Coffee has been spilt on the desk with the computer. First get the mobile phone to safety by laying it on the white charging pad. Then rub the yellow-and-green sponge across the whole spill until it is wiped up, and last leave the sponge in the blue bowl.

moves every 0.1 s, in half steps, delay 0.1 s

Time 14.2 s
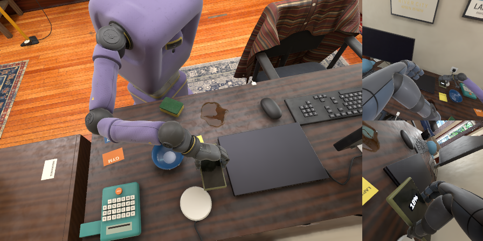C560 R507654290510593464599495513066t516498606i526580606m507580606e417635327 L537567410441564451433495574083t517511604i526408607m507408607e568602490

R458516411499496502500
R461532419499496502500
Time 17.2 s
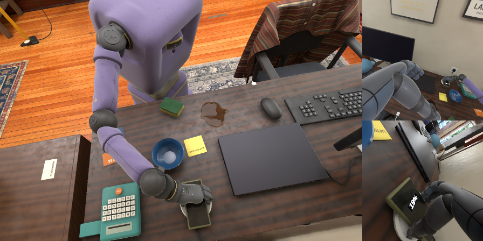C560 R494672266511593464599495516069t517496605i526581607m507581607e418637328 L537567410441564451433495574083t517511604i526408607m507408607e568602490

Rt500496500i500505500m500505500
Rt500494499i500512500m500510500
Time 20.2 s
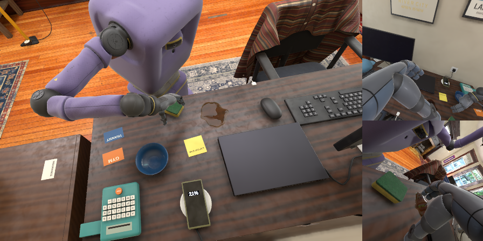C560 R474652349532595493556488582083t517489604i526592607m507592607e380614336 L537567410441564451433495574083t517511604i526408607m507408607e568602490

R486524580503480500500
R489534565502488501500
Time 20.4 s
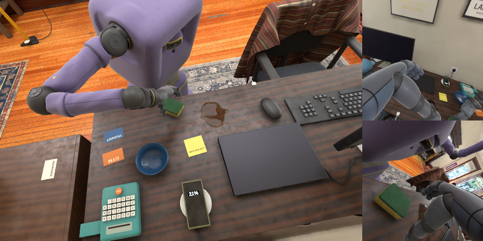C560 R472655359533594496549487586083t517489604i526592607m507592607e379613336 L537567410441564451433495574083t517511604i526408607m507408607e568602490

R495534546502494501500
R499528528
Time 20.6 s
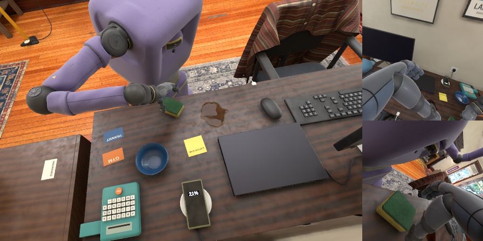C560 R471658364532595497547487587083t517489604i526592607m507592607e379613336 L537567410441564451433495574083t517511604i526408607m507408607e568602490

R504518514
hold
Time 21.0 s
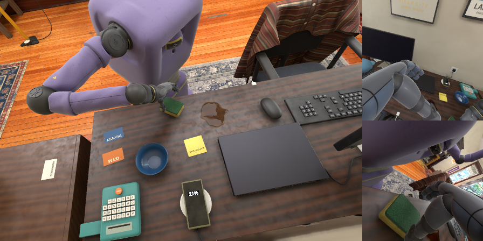C560 R470660365532595498547486587083t517489604i526592607m507592607e379613336 L537567410441564451433495574083t517511604i526408607m507408607e568602490

R506504502t500501500
R506518502500498500500t500508502i500494501m500497500
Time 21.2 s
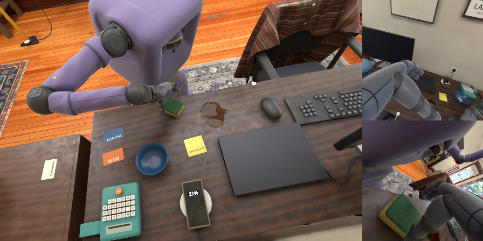C560 R470660365532595497547486587083t517489604i526592607m507592607e379613336 L537567410441564451433495574083t517511604i526408607m507408607e568602490

R506534502t499504501i500495500m500495500
R506544502500498500500t499509502i500496500m500498500
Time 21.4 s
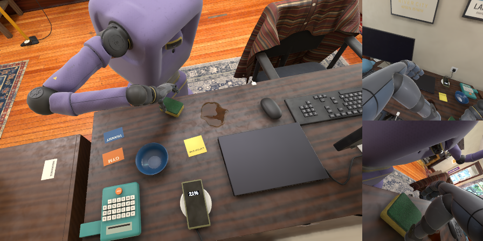C560 R470664365532595498546486588080t517493605i526589607m507589607e379614336 L537567410441564451433495574083t517511604i526408607m507408607e568602490

R506546502t500518502i500490501m500496500
R506540502500498500500t500504501i500498500m500499500
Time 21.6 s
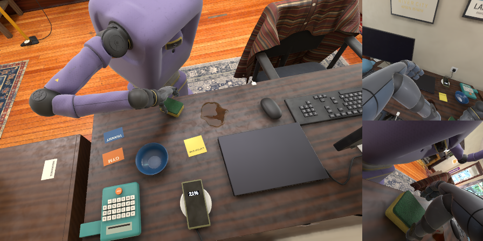C560 R470667365532595498545486588075t517497606i526588607m507588607e379615336 L537567410441564451433495574083t517511604i526408607m507408607e568602490

R504530501t500510501i500491500m500496500
R503518503t500491498i500501499m500501499
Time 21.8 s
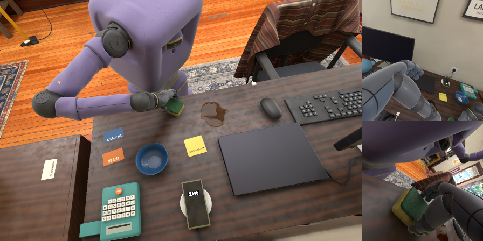C560 R470672365533594498545486588065t517503607i526584607m507584607e380618335 L537567410441564451433495574083t517511604i526408607m507408607e568602490

hold
Rt500489498
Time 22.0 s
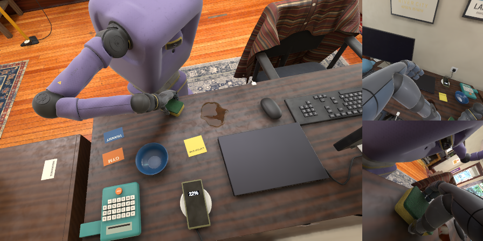C560 R470673365533594498545486588070t517499606i526585606m507585606e380618335 L537567410441564451433495574083t517511604i526408607m507408607e568602490

Rt500503499i500494500m500494500
Rt500512500i500487500m500487500
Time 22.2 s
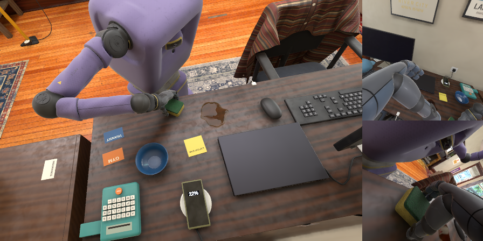C560 R470673365533594498545486588072t517496605i526584606m507584606e380618335 L537567410441564451433495574083t517511604i526408607m507408607e568602490

Ri500488500m500488500
Rt500505500i500497500m500497500
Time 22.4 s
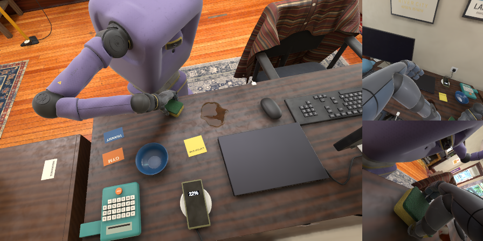C560 R470673365533594498545486588057t517504606i526576606m507576606e380618335 L537567410441564451433495574083t517511604i526408607m507408607e568602490

R506502502t501516500i500489499m500494500
Rt502532495i500479496m500488499
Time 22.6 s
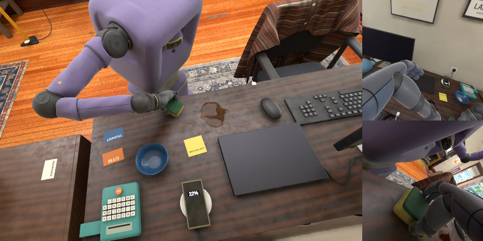C560 R470672365533594498545486588054t517506606i526575607m507575607e380618335 L537567410441564451433495574083t517511604i526408607m507408607e568602490

Rt503541489i500471492m500484497
Rt503537487i500472491m500484497
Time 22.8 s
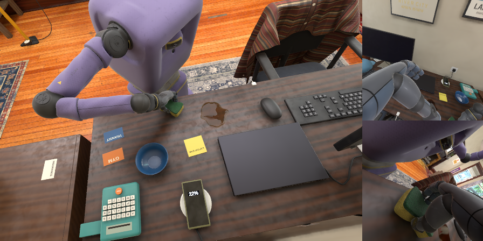C560 R470672365533594498545486588029t517522605i526566606m507566606e380618335 L537567410441564451433495574083t517511604i526408607m507408607e568602490

Rt503526491i500477493m500487498
Rt502515495i500484496m500491499
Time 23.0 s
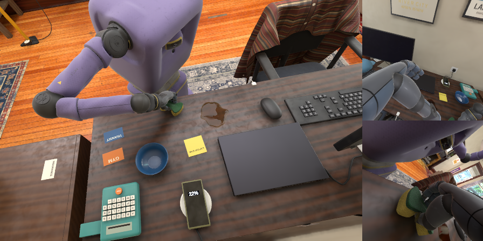C560 R470672365533594498545486588018t517527603i526561605m507561605e380618335 L537567410441564451433495574083t517511604i526408607m507408607e568602490

Rt501509498i500488498m500494500
Rt500505499i500492499m500496500
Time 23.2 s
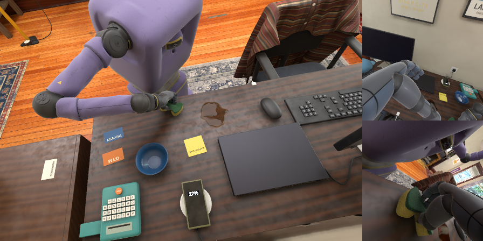C560 R470672365533594498545486588020t517525604i526561606m507561606e380618335 L537567410441564451433495574083t517511604i526408607m507408607e568602490

Rt500504500i500493499m500496500
Rt501505500i500494499
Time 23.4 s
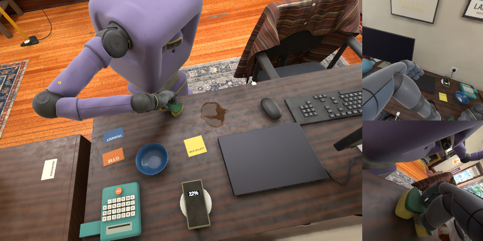C560 R470672365533594498545486588025t516521605i526562607m507562607e380618335 L537567410441564451433495574083t517511604i526408607m507408607e568602490

Rt501505499i500495499m500496499
R507498501t501505499i500496499m500497499
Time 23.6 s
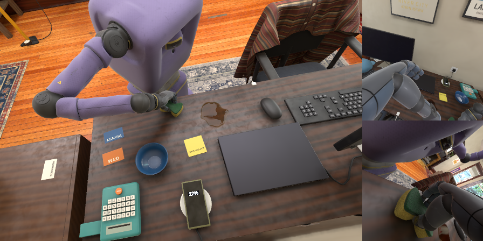C560 R470672365533594498545486588029t516518606i526562607m507562607e380618335 L537567410441564451433495574083t517511604i526408607m507408607e568602490

R514488499
R525476495500502500500t501506499
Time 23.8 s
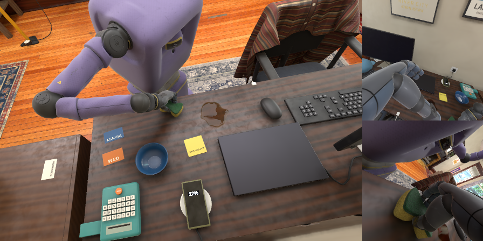C560 R471671365533594498545486588031t516516606i526562607m507562607e380618335 L537567410441564451433495574083t517511604i526408607m507408607e568602490

R539466491499508502500i500496499
R556470484499516502500
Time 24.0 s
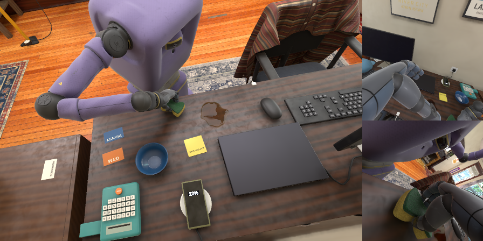C560 R474667364533595497547486587032t517515606i526563607m507563607e382621334 L537567410441564451433495574083t517511604i526408607m507408607e568602490

R572486477500524500500t500507499e537540487
R583498474500530500500e547540485
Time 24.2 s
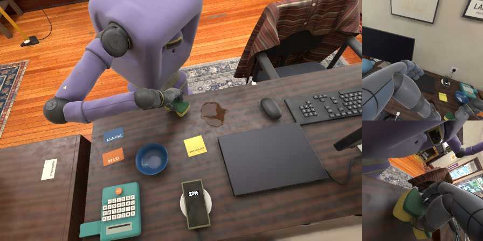C560 R482665361532595494555486582033t516514606i526563607m507563607e388628332 L537567410441564451433495574083t517511604i526408607m507408607e568602490

R585502475500532500500m500497500
R579510478500530500500
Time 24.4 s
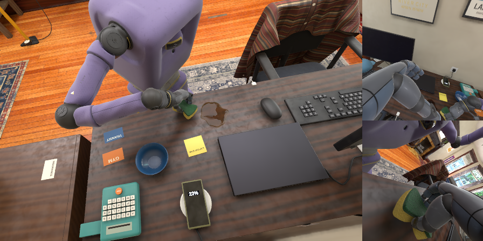C560 R488665358531595491562486577034t516514606i526563607m507563607e391630331 L537567410441564451433495574083t517511604i526408607m507408607e568602490

R567522481499522502500
R550530485500514500500i500496499
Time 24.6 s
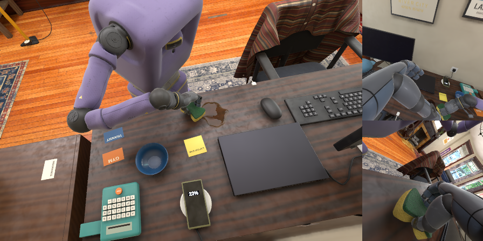C560 R498666355530595488571486569034t516514606i526563607m507563607e401638330 L537567410441564451433495574083t517511604i526408607m507408607e568602490

R531532492500508500500
R515526497
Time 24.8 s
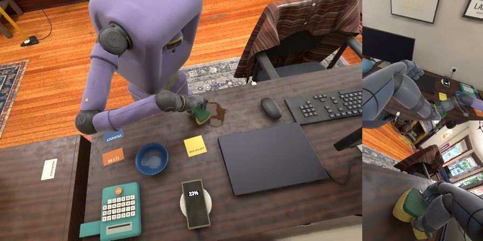C560 R501670354529595487573486566034t516514606i526564607m507564607e404641330 L537567410441564451433495574083t517511604i526408607m507408607e568602490

R508514499m500496499
hold
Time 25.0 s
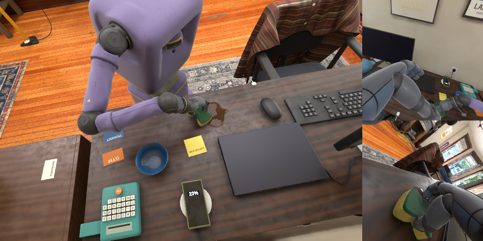C560 R502671354529595487574486566034t516514606i526564607m507564607e405642330 L537567410441564451433495574083t517511604i526408607m507408607e568602490

hold
R502504501
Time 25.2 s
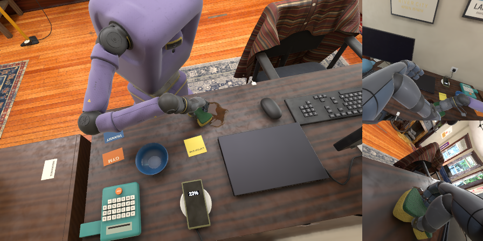C560 R502671354529595487574486566034t516514606i526564607m507564607e405642330 L537567410441564451433495574083t517511604i526408607m507408607e568602490

R502512501
R503520503
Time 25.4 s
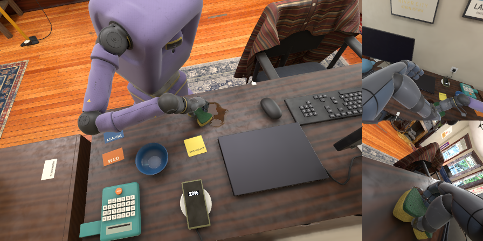C560 R502672354530595487574486566034t516514606i526564607m507564607e404642331 L537567410441564451433495574083t517511604i526408607m507408607e568602490

R508520507
R512510510
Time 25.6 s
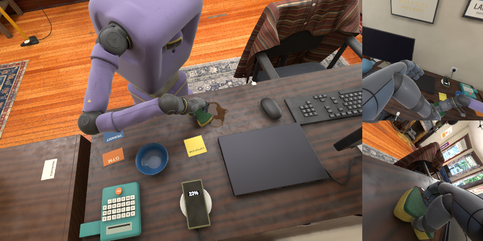C560 R503673354530594487574486566035t516513606i526563607m507563607e405643331 L537567410441564451433495574083t517511604i526408607m507408607e568602490

R521506518
R530506526
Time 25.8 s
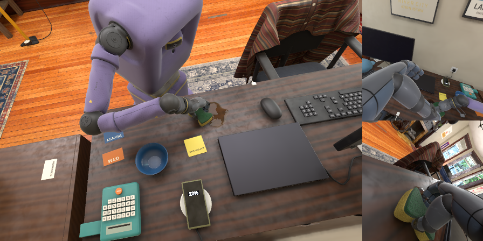C560 R504673356530595487574486566035t516513606i526563607m507563607e407644331 L537567410441564451433495574083t517511604i526408607m507408607e568602490

R537506534500500500500
R543506539
